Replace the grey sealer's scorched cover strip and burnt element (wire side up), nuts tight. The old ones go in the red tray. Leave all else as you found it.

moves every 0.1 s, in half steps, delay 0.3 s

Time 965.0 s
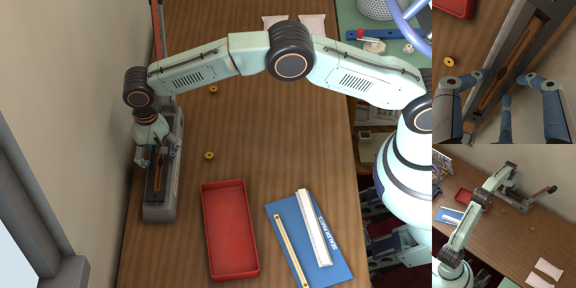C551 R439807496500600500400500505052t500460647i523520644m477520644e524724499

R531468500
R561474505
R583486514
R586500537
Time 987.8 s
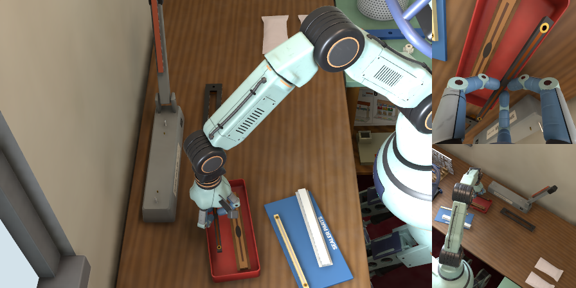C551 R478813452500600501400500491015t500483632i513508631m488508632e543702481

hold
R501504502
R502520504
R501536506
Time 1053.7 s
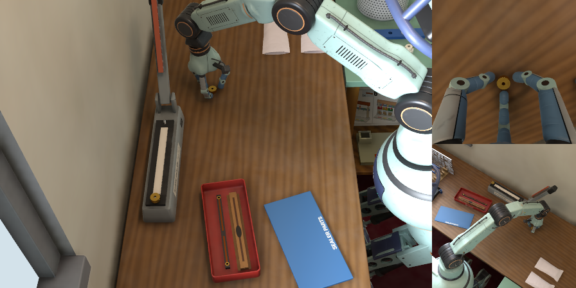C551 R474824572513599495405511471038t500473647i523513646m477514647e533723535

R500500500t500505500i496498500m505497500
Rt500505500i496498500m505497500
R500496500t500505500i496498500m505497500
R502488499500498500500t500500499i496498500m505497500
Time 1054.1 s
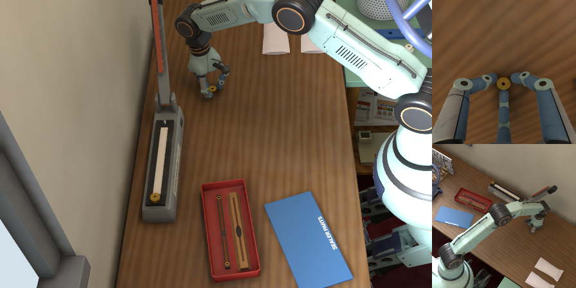C551 R474824572513599495405511471028t500478647i519511646m481511647e533723535

R504478495500494500500t500502499i499499499m502498498
R511468478499476503500t500505498i494496497m507496496
R518460460498458505500t500510496i490494494m511494493
R517454437500442504500t500511495i488493493m513493493
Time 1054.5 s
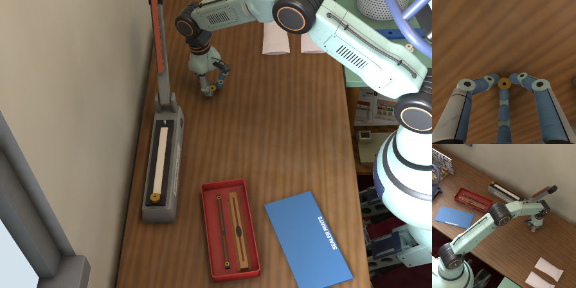C551 R475823572513599496405511470021t500481647i517510647m485509648e533722535

R512450422500432504500
R498450416499430503500i488494494
R486452415499430503500t500509496
R474456414501430502500
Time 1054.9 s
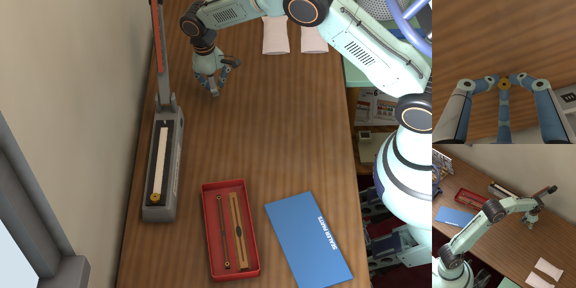C551 R478814561510599500422508438019t500483646i516509646m486509646e538711528

R465458419501432502500
R454460423503434501500
R448464423502436499500
R437470433502438499500
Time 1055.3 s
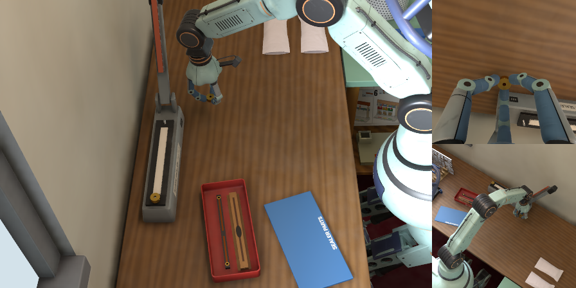C551 R474803542507600505464507407018t500483646i516509646m486509646e543702516

R426476443504438498500
R419488465504440498500
R417500491504442498500
R431510515504452498500
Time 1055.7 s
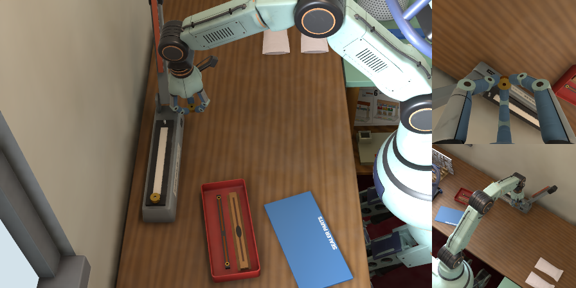C551 R461796527504599510513509401018t500483646i516509646m486509646e540703509

R455514527502466499500
R479510520501482502500m511492494
hold
hold
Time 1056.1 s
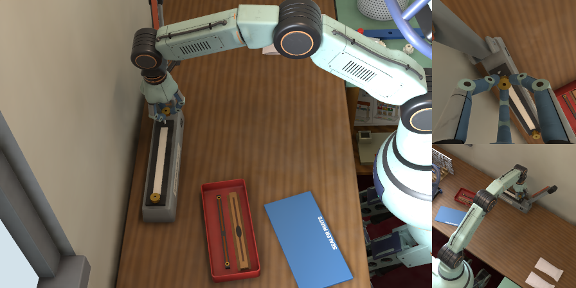C551 R445796526502599514551511414018t500483646i516509646m486509646e529716507

R500514500
R498528501
R498530501
R500526500
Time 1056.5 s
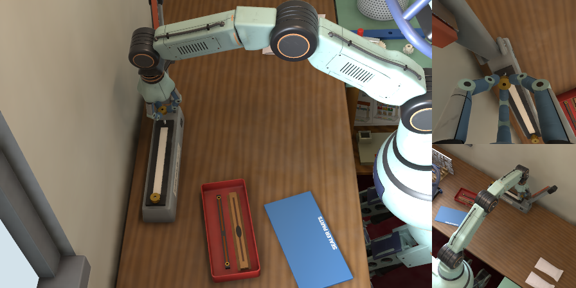C551 R443797528500599514555511417018t500483646i515509646m486508646e528719509

R500522500
R500516500
R500516500
R501516502
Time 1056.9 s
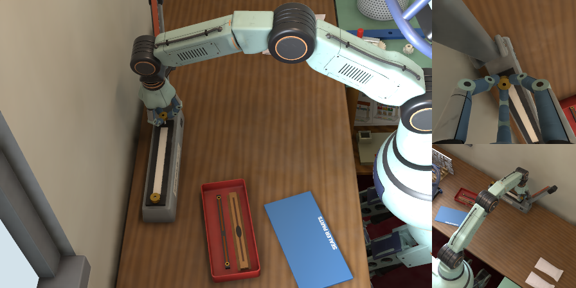C551 R443803528500599514555511417018t500483646i515509646m486508646e526720509

R501510502
hold
hold
R501502502500542504500
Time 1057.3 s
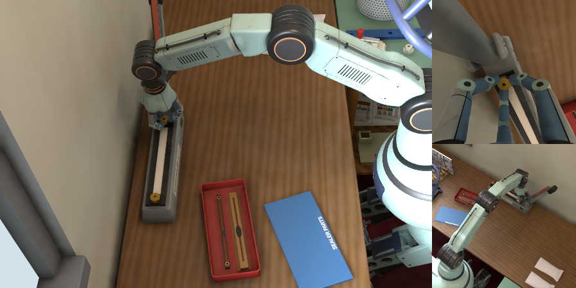C551 R443807528500599514555511417019t500483646i515509646m486508646e526721509

R501502502501584511500i490494495
R501502502500596513500
R500502500500596513500
R500502500500598513500
R500502500500600513500
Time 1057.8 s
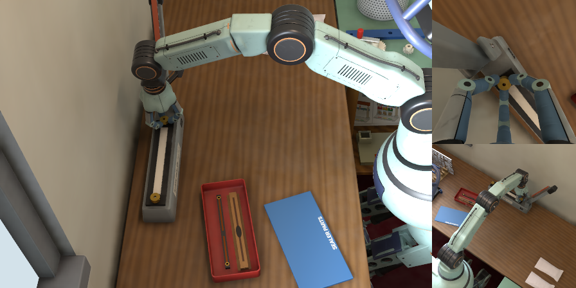C551 R443807528500599514526513404018t500483646i515509645m486508646e526721509

R501502502500600513500
R500502500500600513500t500508496i490496496m510493494
R500502500500598513500
R500502500500598513500
